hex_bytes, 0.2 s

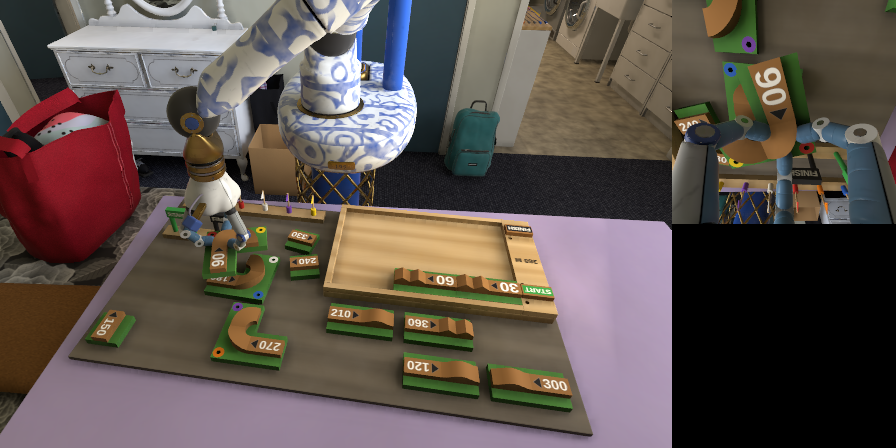R -206 508 552, 0 100 -1, -81 0 58, 28, tips 0 -24 133, 18 11 132, -17 11 132. Base. Camera 594, 0 65 76, 100 0 0

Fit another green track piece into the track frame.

6DF5A68017F17F7465E8C80080080080A7F2802800800800800800800
